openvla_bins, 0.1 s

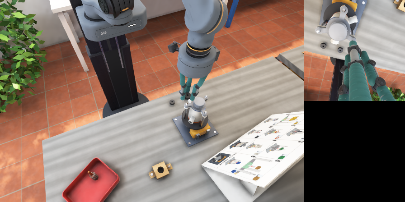R 128 -23 652, 2 58 82, -8 82 -57, 23. Base. Camera 1581, -4 -58 -81

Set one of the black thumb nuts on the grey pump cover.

128 128 128 128 128 128 29 128 128 128
